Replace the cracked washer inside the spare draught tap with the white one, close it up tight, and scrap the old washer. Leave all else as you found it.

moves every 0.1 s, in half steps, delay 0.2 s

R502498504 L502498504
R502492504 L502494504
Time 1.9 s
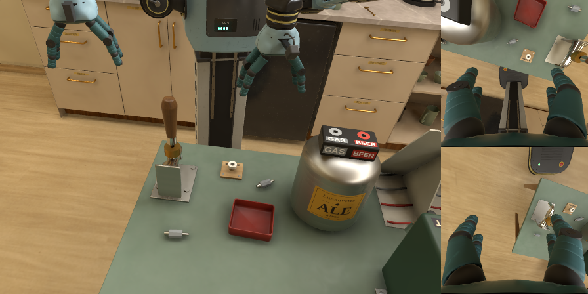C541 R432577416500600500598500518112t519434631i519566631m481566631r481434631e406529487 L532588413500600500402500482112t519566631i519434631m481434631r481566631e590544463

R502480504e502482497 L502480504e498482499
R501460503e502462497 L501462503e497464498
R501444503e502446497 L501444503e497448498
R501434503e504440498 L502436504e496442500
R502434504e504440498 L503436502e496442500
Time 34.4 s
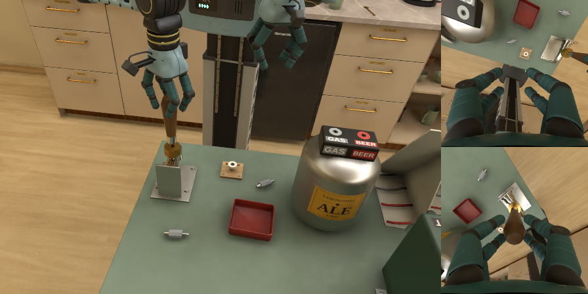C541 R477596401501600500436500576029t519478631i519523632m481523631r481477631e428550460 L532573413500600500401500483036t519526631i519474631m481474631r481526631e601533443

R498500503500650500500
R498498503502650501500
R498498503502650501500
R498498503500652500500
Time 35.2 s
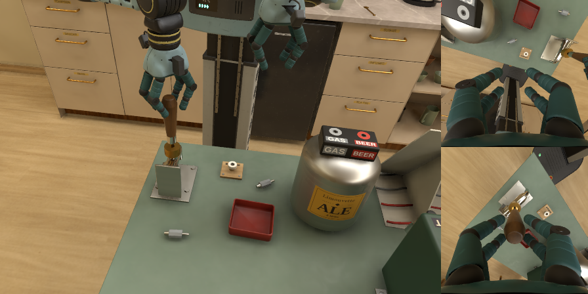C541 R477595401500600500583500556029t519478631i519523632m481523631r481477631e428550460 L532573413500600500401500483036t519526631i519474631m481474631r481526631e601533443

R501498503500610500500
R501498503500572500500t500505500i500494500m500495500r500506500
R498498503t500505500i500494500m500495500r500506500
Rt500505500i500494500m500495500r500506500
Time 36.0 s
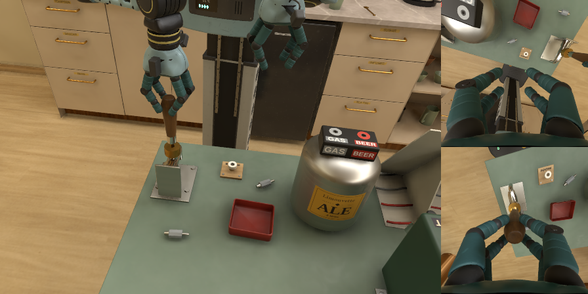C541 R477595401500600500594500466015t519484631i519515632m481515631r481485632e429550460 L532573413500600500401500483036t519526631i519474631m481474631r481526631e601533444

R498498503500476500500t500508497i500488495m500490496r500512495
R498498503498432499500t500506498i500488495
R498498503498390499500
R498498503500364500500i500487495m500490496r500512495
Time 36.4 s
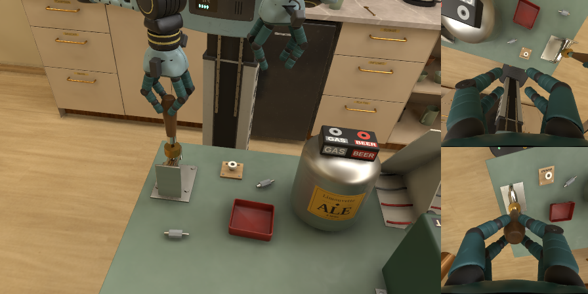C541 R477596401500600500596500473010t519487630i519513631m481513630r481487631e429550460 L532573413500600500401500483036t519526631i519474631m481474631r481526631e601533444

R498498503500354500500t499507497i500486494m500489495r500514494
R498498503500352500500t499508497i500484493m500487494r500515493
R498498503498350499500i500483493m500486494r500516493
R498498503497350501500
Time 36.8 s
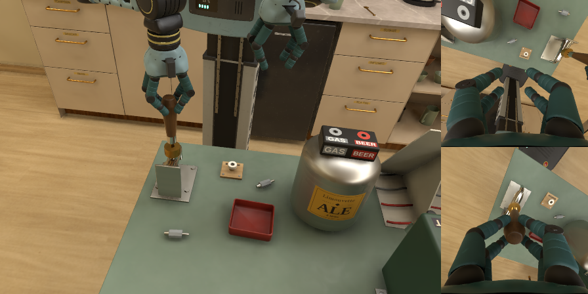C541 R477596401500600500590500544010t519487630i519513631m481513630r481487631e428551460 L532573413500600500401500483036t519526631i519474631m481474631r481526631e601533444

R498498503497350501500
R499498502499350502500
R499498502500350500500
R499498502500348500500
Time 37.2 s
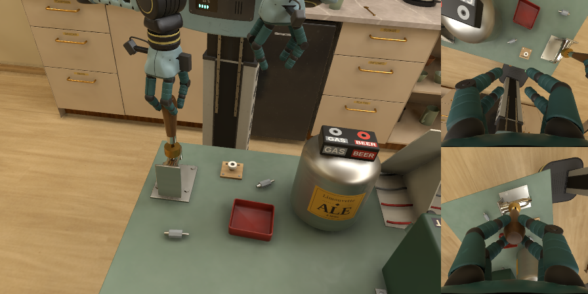C541 R477596401500600500528500596009t519487630i519513631m481513630r481487631e428551460 L532573413500600500401500483036t519526631i519474631m481474631r481526631e601533444

R498498503498348499500
R498498503498348499500
R498498503498350499500
R499498502500350500500
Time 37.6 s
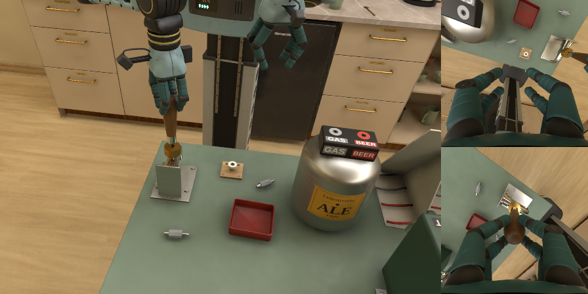C541 R477596401500600500447500585009t519487630i519513631m481513630r481487631e429551460 L532573413500600500401500483036t519526631i519474631m481474631r481526631e601533443

R499498502500350500500
R499498502500350500500
R498498503498350499500
R498498503498350499500
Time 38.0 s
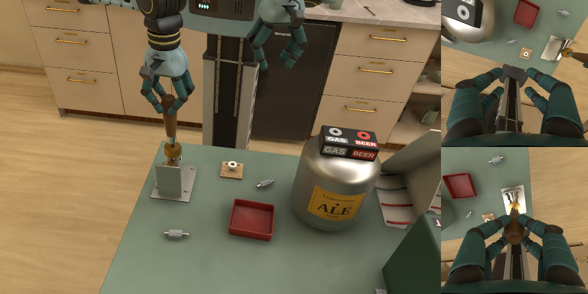C541 R477596401500600500402500518009t519487630i519513631m481513630r481487631e429551460 L532573413500600500401500483036t519526631i519474631m481474631r481526631e601533444

R498498503498350499500
R499498502500350500500
R499498502500348500500
R499498502500348500500
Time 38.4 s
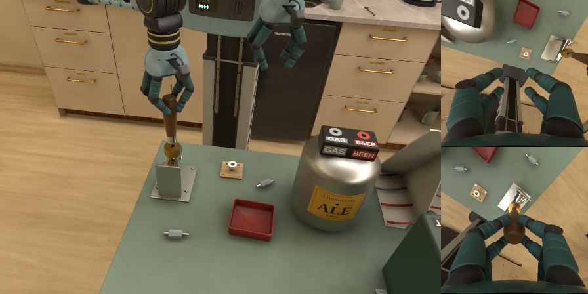C541 R477596401500600500421500439009t519487630i519513631m481513630r481487631e428551460 L532573413500600500401500483036t519526631i519474631m481474631r481526631e601533444

R498498503500350500500
R498500503500350500500
R498498503500370500500t500504499i500492497m500493498r500508497
R498498503500408500500t500499500i500499500m500501500r500499500
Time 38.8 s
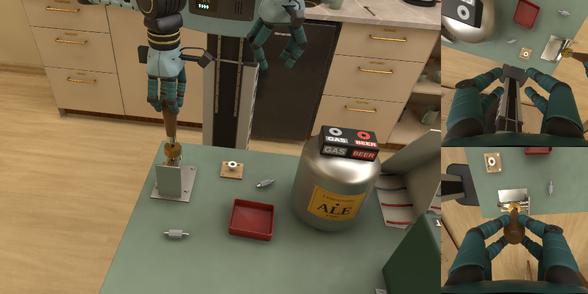C541 R477595401500600500492500400009t519487630i519513631m481513630r481487631e429551460 L532573413500600500401500483036t519526631i519474631m481474631r481526631e601533444

R498496503500448500500t500498500i500502500m500502500r500498500
R498498503500476500500t500496500i500504500m500504500r500496500
Rt500493500i500509499m500507500r500493500
Rt499491500i500509499m500509500r500492500
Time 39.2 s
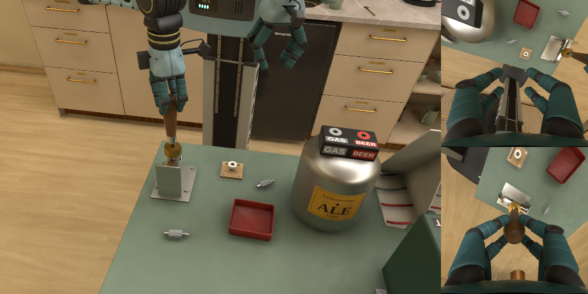C541 R477595401500600500541500409013t519485630i519515631m481515630r481485631e429551460 L532573413500600500401500483036t519526631i519474631m481474631r481526631e601533444

Rt499494500m500506500r500494500
Rt500498500i500502500m500503500r500498500
R501498503500508500500
R501498503500546500500t500501501
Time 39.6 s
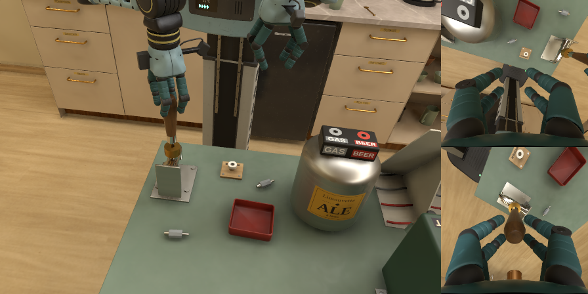C541 R477595401500600500543500410031t518477630i519523631m481523631r481477631e429551460 L532573413500600500401500483036t519526631i519474631m481474631r481526631e601533444

R501498503500590500500
R498498503500626500500
R498500503500642500500
R498500503500648500500
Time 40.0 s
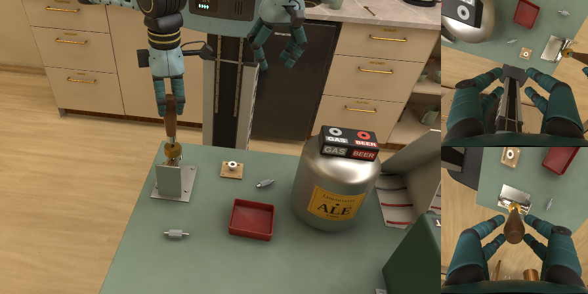C541 R477595401500600500515500401029t519477631i519523631m481523631r481478631e429551460 L532573413500600500401500483036t519526631i519474631m481474631r481526631e601533444

R498500503500650500500
R498498503500650500500
R498498503500650500500
R498498503500650500500
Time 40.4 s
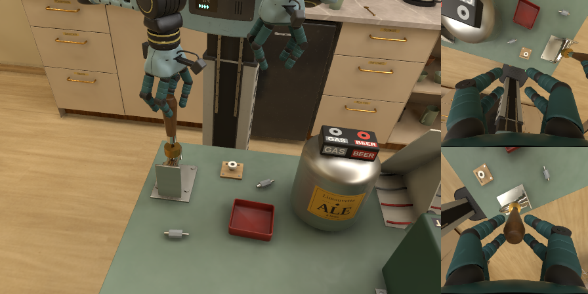C541 R477595401500600501438501421029t518478631i519523631m481523631r481478631e429551460 L532573413500600500401500483036t519526631i519474631m481474631r481526631e601533444

R501498503500650500500
R501498503499650502500
R501498503499650502500
R498500503500650500500
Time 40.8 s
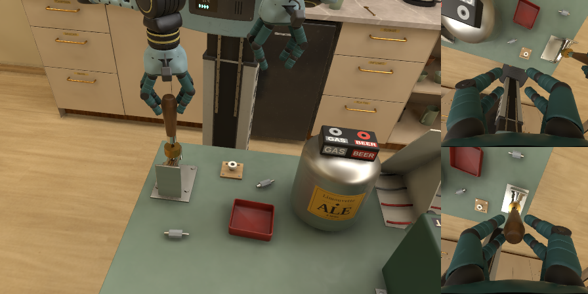C541 R477595401501600500400501493029t518478631i519523631m481523631r481478631e429551460 L532573413500600500401500483036t519526631i519474631m481474631r481526631e601533444

R498500503500650500500
R498500503500650500500
R498498503500650500500
R501498503500650500500
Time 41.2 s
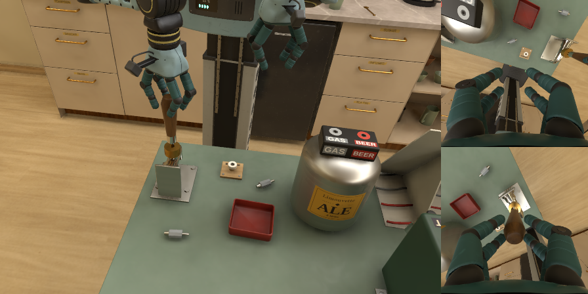C541 R477595401500600500428500569029t518478631i519523631m481523631r481478631e429551460 L532573413500600500401500483036t519526631i519474631m481474631r481526631e601533444

R501498503500650500500
R501498503500650500500
R498498503500650500500
R498498503500652500500
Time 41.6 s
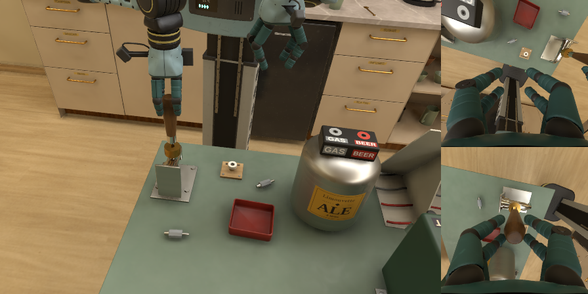C541 R477595401500600500503500600029t518478631i519523631m481523631r481478631e429550460 L532573413500600500401500483036t519526631i519474631m481474631r481526631e601533444

R498500503500652500500
R498500503500650500500
R498500503500650500500
R498498503501650498500
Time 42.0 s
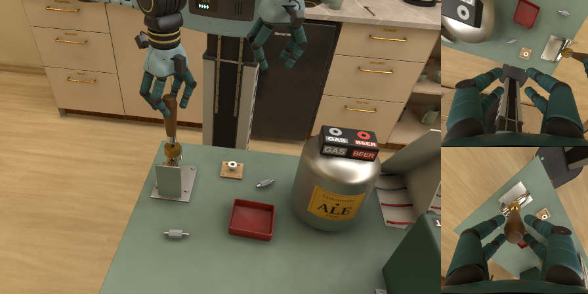C541 R477595401500600500577500564029t518478631i519523631m481523631r481478631e429550460 L532573413500600500401500483036t519526631i519474631m481474631r481526631e601533444

R498498503501644498500t500506499i500496500m500496500r500505500
R498498503500610500500t500506499
R499500502500572500500t500505500i500496500r500505500
R501500503500536500500t500504500i500496500m500496500r500505500
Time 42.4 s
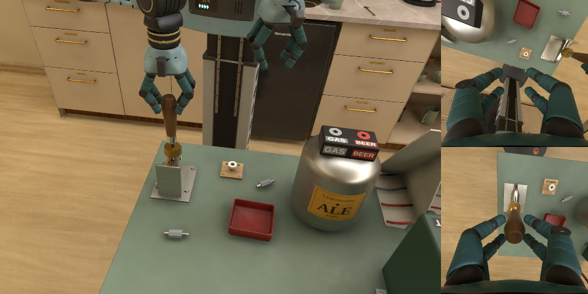C541 R477595401500600500599500489025t519480631i519521631m481521631r481480631e428550460 L532573413500600500401500483036t519526631i519474631m481474631r481526631e601533444

Rt500504500i500496500r500505500
Rt500499500i500496500m500496500r500505500
Ri500496500r500499500
Ri500501500m500496501r500499500
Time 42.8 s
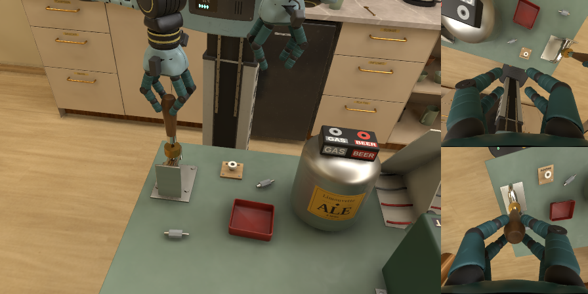C541 R477595401500600500594500466016t519485631i519517631m481517630r481485631e429550460 L532573413500600500401500483036t519526631i519474631m481474631r481526631e601533444

Ri500501500
R498498503500476500500m500496500
R498498503500432500500t500503499i500495498m500497498r500505498
R498498503500390500500t500506498i500490497m500493496r500511496
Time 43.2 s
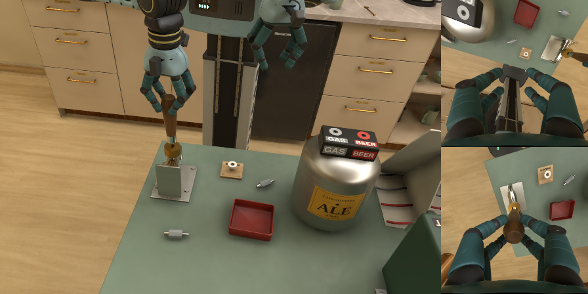C541 R477595401500600500594500467018t519482631i519517631m481514632r481483631e429550460 L532573413500600500401500483036t519526631i519474631m481474631r481526631e601533444

R498498503500364500500t500508497i500487495m500490495r500514495
R500498504498354499500t500508497i500486495m500488495
R498498503498350499500t500509497i500485495m500487495r500513495
R498498503498350499500i500485494m500486494
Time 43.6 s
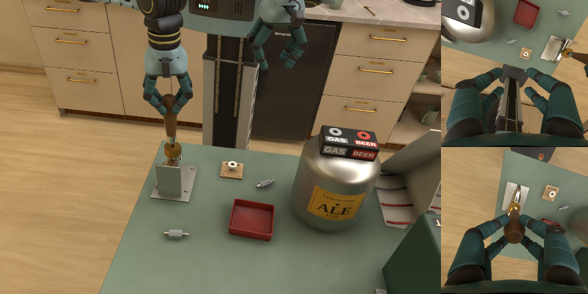C541 R477595401500600500597500524013t519485630i519515630m481513630r481487630e429550460 L532573413500600500401500483036t519526631i519474631m481474631r481526631e601533444

R498498503499350502500r500514494
R498498503499350502500
R498498503500350500500
R498498503498350499500
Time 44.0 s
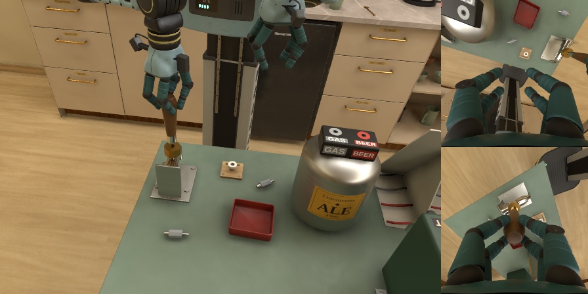C541 R477595401500600500547500588011t519486630i519514630m481512630r481487630e429550460 L532573413500600500401500483036t519526631i519474631m481474631r481526631e601533444

R498498503498350499500
R499498502498350499500
R499498502500348500500
R499498502500348500500
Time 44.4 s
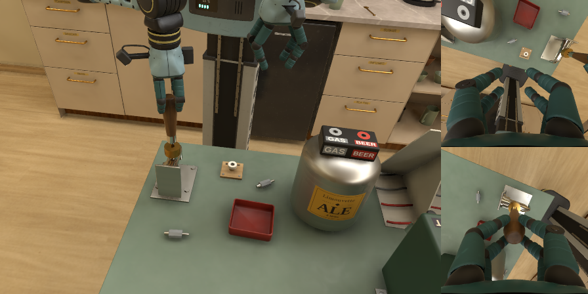C541 R477595402500600500467500594011t519486630i519514630m481512630r481487630e429550460 L532573413500600500401500483036t519526631i519474631m481474631r481526631e601533444

R499498502500350500500
R499498502498350499500
R499498502498350499500
R499498502498350499500
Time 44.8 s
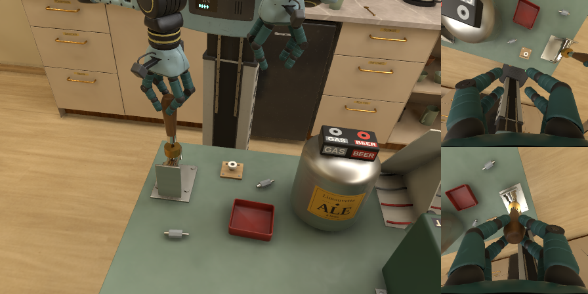C541 R477595402500600500408500538011t519486630i519514630m481512630r481487630e429551460 L532573413500600500401500483036t519526631i519474631m481474631r481526631e601533443

R499498502500350500500
R499498502500350500500
R499498502500348500500
R501498503500348500500
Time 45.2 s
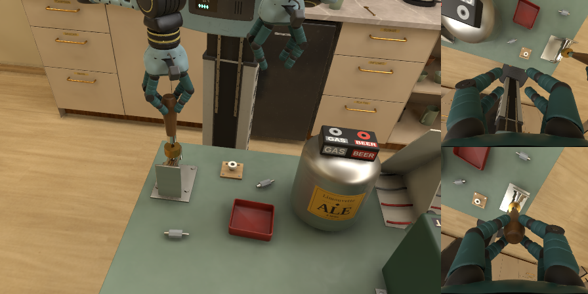C541 R477595401500600500410500457011t519486630i519514630m481512630r481487630e429551460 L532573413500600500401500483036t519526631i519474631m481474631r481526631e601533443

R501498503500348500500
R501500503500350500500
R501500503500350500500
R498496503500372500500
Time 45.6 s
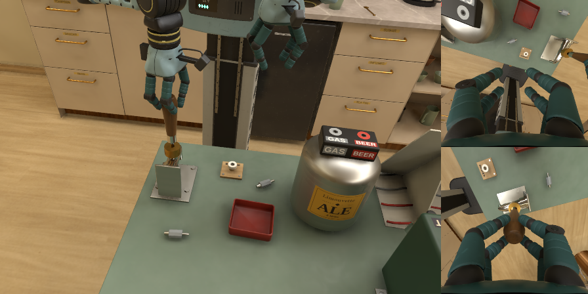C541 R477595401500600500472500404011t519486630i519514630m481512630r481487630e429551460 L532573413500600500401500483036t519526631i519474631m481474631r481526631e601533443

R498490503500408500500
R498488503500448500500
R498490503500476500500
hold
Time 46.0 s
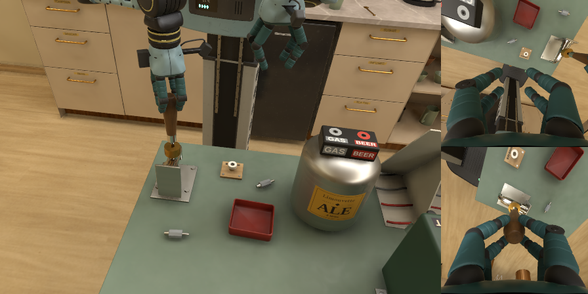C541 R477594401500600500537500407011t519486630i519514630m481512630r481487630e429551460 L532573413500600500401500483036t519526631i519474631m481474631r481526631e601533444

Rt499504499i501490496m501492497r501508497
Ri501490496m501492497r501508497
Rt499505498i501488495m501490496r501510496
R501494503t499507497i501486494m501488495r501513495
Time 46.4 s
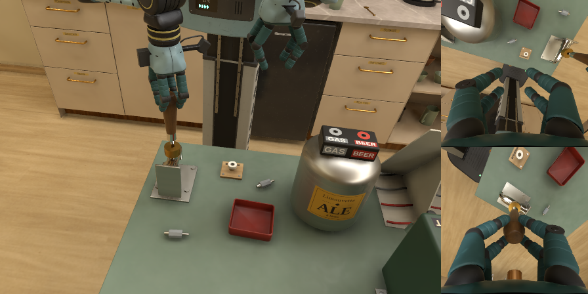C541 R477594401500600500543500410012t519486630i519514630m481512630r481487630e429550460 L532573413500600500401500483036t519526631i519474631m481474631r481526631e601533444

R501480503t499508496i501485493m501487494r501513494
R497464505t499508497i501485493m501487494r501513494 L496500502
R484458511i501486493m501487494r501513494 L479510499500506500500
R466458521i501486494m501487495r501513495 L456524495500512500500
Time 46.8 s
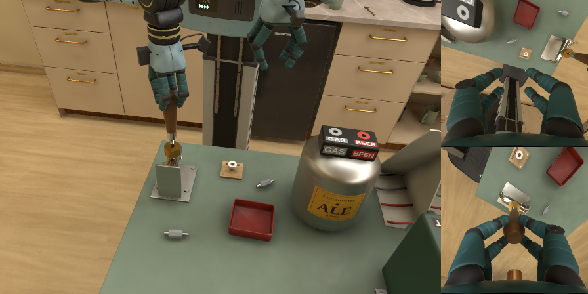C541 R477592401500600500543500410011t519486630i519513630m481512630r481487630e429550460 L532573413500600500401500483036t519526631i519474631m481474631r481526631e601533444

R436470536 L427540489500520500500
R409484550 L404554484500526500500
R388494561500502500500 L389562482500530500500
R379498569 L381568479497534501500
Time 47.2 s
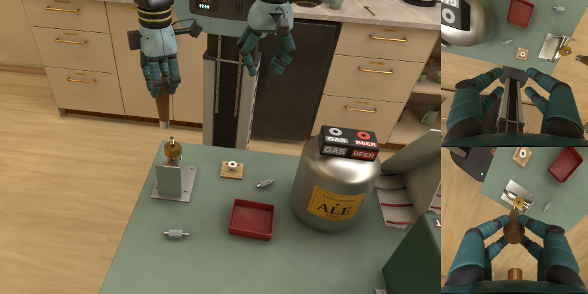C541 R471586405500600500543500410011t519486630i519513630m481512630r481487630e425547462 L525577412500600500400500490036t519526631i519474631m481474631r481526631e596534441

R376498572 L380570481497534501500
R378500573503502499500 L380570478499536502500
R383500569i501486494m501488494r501514494 L380570478499534502500e382528475
R394500562 L380572478499534502500
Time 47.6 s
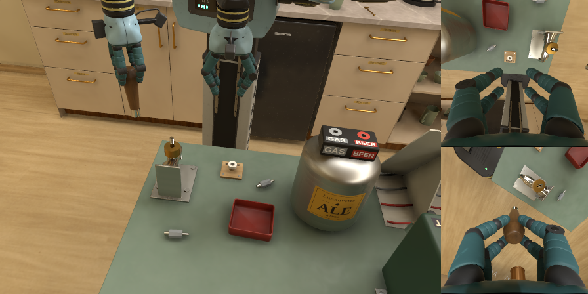C541 R452586415500600499542499409011t519486630i519513630m481511630r481487630e407549472 L506588408501600501400501508037t519526631i519474631m481474631r481526631e581536433

R412500552502502501500 L384572479498534503500
R434500539 L392574481496534502500
R460498527502502501500 L418574485496530502500
R482498515 L442574491496526502500
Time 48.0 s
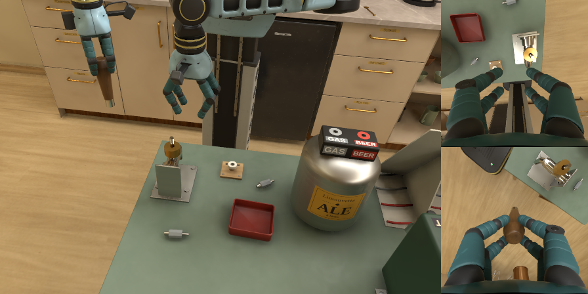C541 R435586424501600499541499409011t519486630i519513630m481511630r481487630e395551484 L487600404501600501404501527037t519526631i519474631m481474631r481526631e561541430

L468572495498520503500
L485570498498518503500
Ri501486494m501488494r501513494 L496568500499518502500
Ri501486494m501488494r501513494 L499566502499516502500
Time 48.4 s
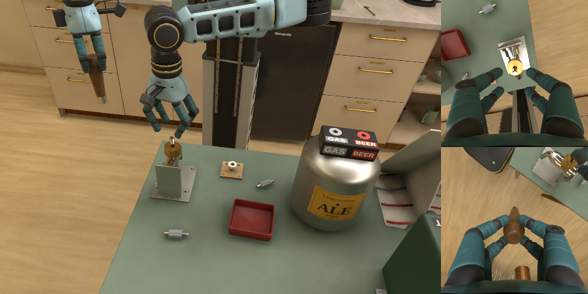C541 R431586426501600500541499409011t519486630i519513630m481511630r481487630e392551488 L477611402501600501409500540037t519526631i519474631m481474631r481526631e548548430

Ri501486494m501488494r501513494 L499562502499516502500
Ri501486494m501488494r501513494 L501554503499514502500
Ri501486494m501488495r501513495 L503538502
hold
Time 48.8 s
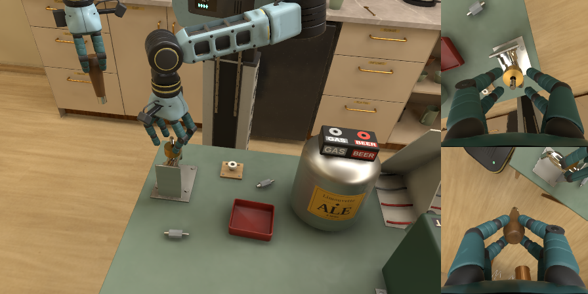C541 R431586426500600500541500409011t519486630i519513630m481512630r481487630e392551488 L476622402500600501413500549037t519526631i519474631m481474631r481526631e547553430

hold
Ri501486494m501488495r501513495
Ri501486494m501487494r501513494
Ri501486494m501487494r501513494
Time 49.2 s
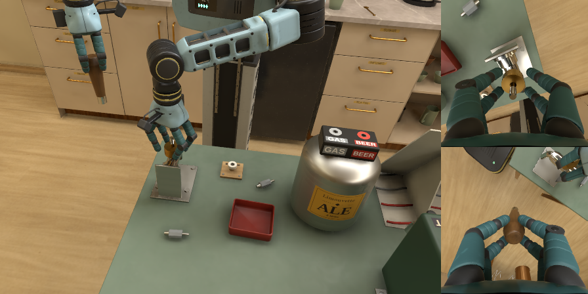C541 R431586426500600500541500409011t519486630i519513630m481512630r481487630e392551488 L477626401500600500414500551037t519526631i519474631m481474631r481526631e547556430

Ri501486494m501488494r501513494
Ri501486494m501488495r501513495
R506498501i501486494m501488495r501513495 L504498500
R507498500i501486494m501488495r501513495
Ri501486494m501488495r501513495
Ri501486494m501488495r501513495
Ri501486494m501488495r501513495
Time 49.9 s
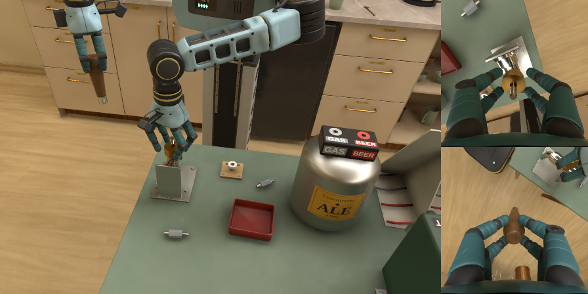C541 R432586426500600500541500409011t519486630i519513630m481512630r481487630e392551488 L477626401500600500414500551037t519526631i519474631m481474631r481526631e547556430

Ri501486494m501488495r501513495
Ri501486494m501488495r501513494
Ri501486494m501488495r501513494 L503500502
Ri501486494m501488495r501513494 L506500501
Ri501486494m501488495r501513495 Lt500494500i500505500m500505500r500495500
Ri501486494m501488495r501513495 L506500501
Ri501486494m501488495r501513495 Lt500494500
Ri501486494m501488495r501513495 Lt500494500i500505500m500505500r500495500
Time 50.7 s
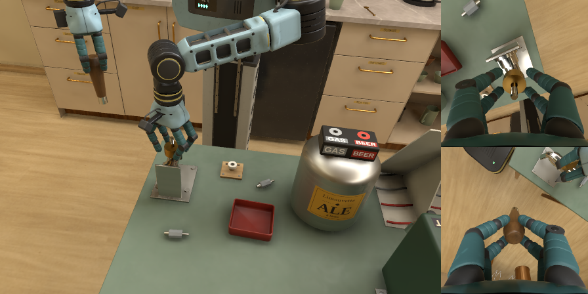C541 R432586426500600500541500409011t519486630i519513630m481512630r481487630e392551488 L477626401500600500414500551035t519525631i519474631m481474631r481525631e547556430

Ri501486494m501488495r501513495 L503498502t500494500i500505500m500505500r500495500
Ri501486494m501488495r501513494 Lt500494500
Ri501486494m501488495r501513494 Lt500500499i500505500m500505500r500495500
Ri501486494m501488495r501513494 Lt500501499i500505500m500505500r500495500
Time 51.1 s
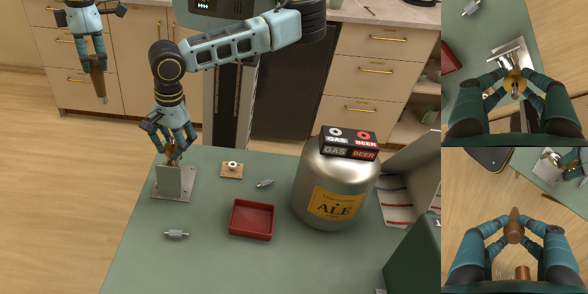C541 R432586426500600500541500409011t519486630i519513630m481512630r481487630e392551488 L477626401500600500414500551021t519518632i519481631m481481631r481519631e547556430

Ri501486494m501488495r501513495 Lt500496499i500501500m500502500r500499500
Ri501486494m501488495r501513495 Lt500491498i500505498m500505498r500494498
Ri501486494m501488495r501513495 Lt500488497i500510496m500510496r500488495
Ri501486494m501488495r501513495 Lt500489496i500511495m500511495r500487495
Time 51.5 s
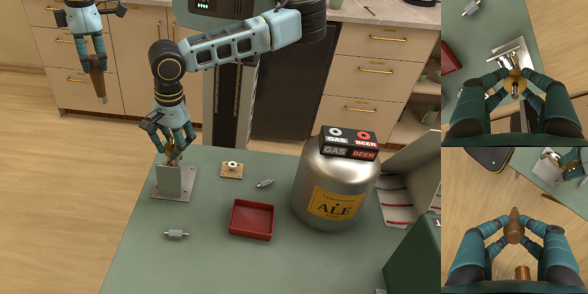C541 R432586426500600500541500409011t519486630i519513630m481512630r481487630e392551488 L477626401500600500414500551018t519518631i519483631m481483631r481518632e547556430

Ri501486494m501488495r501513494 L504498500500480500500t500489496i500512495m500513495r500487495
Ri501486494m501488495r501513494 L504498500500438500500i500514494m500514494r500486494
Ri501486494m501488495r501513494 L504498500500398500500t499489495m500515494
Ri501486494m501488495r501513495 L503498502500372500500
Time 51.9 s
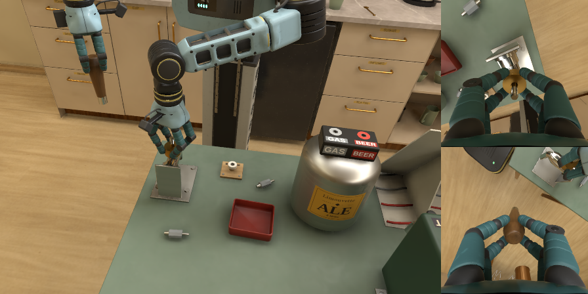C541 R432586426500600500541500409011t519486630i519513630m481512630r481487630e392551488 L477626401500600500413500549014t519515631i519485630m481484631r481515631e547556430

Ri501486494m501488495r501513495 L503498502500362500500t499489496
Ri501486494m501488495r501513495 L504498500500358500500e492488502
Ri501486494m501488495r501513495 L504498500500358500500
Ri501486494m501488495r502513494 L503498502500358500500
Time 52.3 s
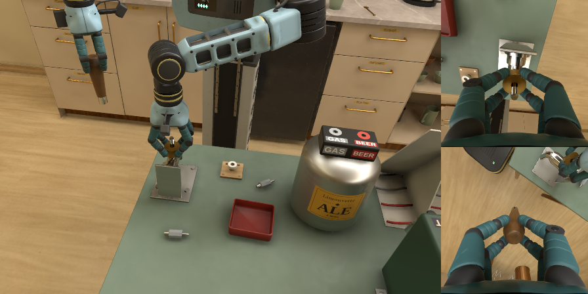C541 R432586426500600500541500409011t519486630i519513630m481512630r481487630e392551488 L477626401500600500400500490014t519515631i519485630m481484631r481515630e547556430

Ri501486494m502488495r502513494 L503498502500358500500
Ri501486494m502488495r502513494 L503498502500358500500
Ri502486494m502488495r502513495 L503498502501356498500
Ri502486494m502488495r502513495 L503498502501356498500
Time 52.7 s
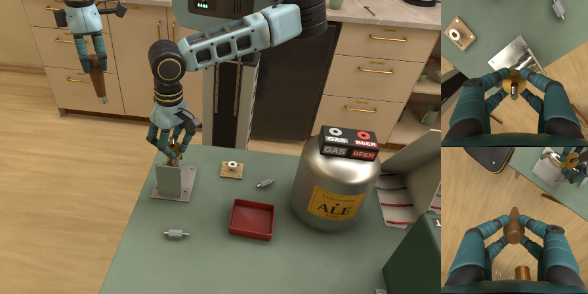C541 R432586426500600500541500409011t519486630i519513630m481512630r481487630e392551488 L477626401500600500437500422014t519515631i519485630m481484631r481515630e547553430

Ri502486494m502488495r502513495 L503498502500356500500
Ri502486494m502488495r502513494 L503498502500358500500
Ri502486494m502488495r502513494 L503498502500358500500
Ri502486494m502488495r502513494 L503498502500358500500
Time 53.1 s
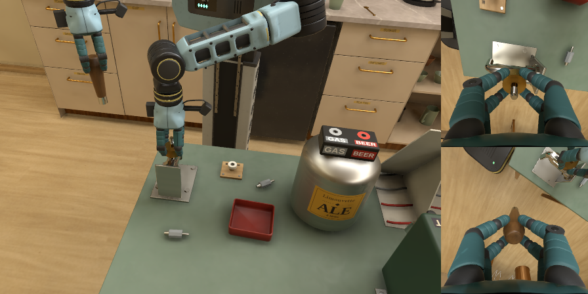C541 R432586426500600500541500409011t519486630i519513630m481512630r481487630e392551488 L477626401500600500512500401014t519515631i519485630m481484631r481515630e546552430

Ri502486494m502488495r502513495 L503498502500356500500
Ri502486494m502488495r502513495 L503498502500356500500
Ri502486494m502488495r502513495 L503498502500374500500t500494498i500508497m500508497r500492497
Ri502486494m502488495r502513494 L504498500500414500500t500499500i500501500m500501500r500499500
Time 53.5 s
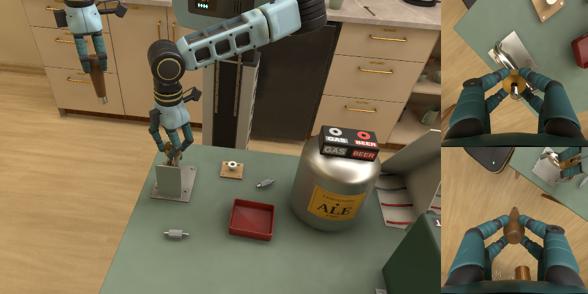C541 R432586426500600500541500409011t519486630i519513630m481512630r481487630e392551488 L477626401500600500579500439014t519515631i519485630m481484631r481515630e546551430

Ri502486494m502488495r502513494 L503498502500452500500t500502500i500498500m500498500r500502500
Ri502486494m502488495r502513494 L503498502t500504500i500497500m500497500r500504500
Ri502486494m502488495r502513495 Lt500508500i500494500m500494500r500507500
Ri502486494m502488495r502513495 Lt500508500i500492500m500493500r500508500
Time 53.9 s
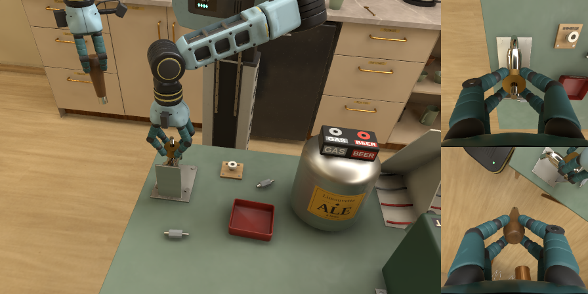C541 R432586426500600500541500409011t519486630i519513630m481512630r481487630e392551488 L477626401500600500599500490017t519516631i519483631m481482631r481516631e545550431

Ri502486494m502488495r502513495 Lt500505500i500493500m500495500r500505500
Ri502486494m502488495r502513494 Lt500501500i500498500m500498500
Ri502486494m502488495r502513494 L503498502499504502500
Ri502486494m502488495r502513494 L503498502499542502500m500501500
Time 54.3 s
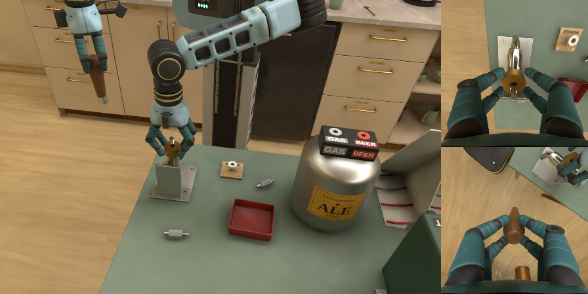C541 R432586425500600500541500409011t519486630i519513630m481512630r481487630e392551488 L477626401500600500600500493032t519524631i519476631m481476631r481523631e545550431

Ri502486494m502488495r502513495 L503498502500586500500
Ri502486494m502488495r502513495 L503498502500624500500
Ri502486494m502488495r502513495 L502500501500640500500
Ri502486494m502488495r502513494 L502500501500648500500
